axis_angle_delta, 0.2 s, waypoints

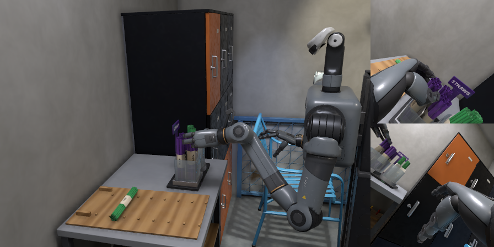R 292 -271 62, 78 1 -62, 62 0 78, 96, tips 17 -13 122, 29 106 123, 6 107 125, -18 107 121. L 555 129 224, 73 -60 -34, -64 -77 -1, 31, tips 17 -23 123, 26 -71 124, 6 -71 124, -13 -42 57. Base. Camera 137 1256 663, 35 -89 -30, -93 -36 -4

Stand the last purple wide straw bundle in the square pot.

right position: 0.0 0.0 0.0; thumb: 0.0 0.0 0.0
left position: 0.0 0.0 -1.5; rotation: -0.49 0.86 -0.16 0.1; gripper: 1.7; thumb: 0.1 -1.2 -0.3; index: 0.0 0.6 -0.1; middle: 0.0 0.7 -0.2; ring: 0.0 0.1 0.0
base: 0.0 0.0 0.0
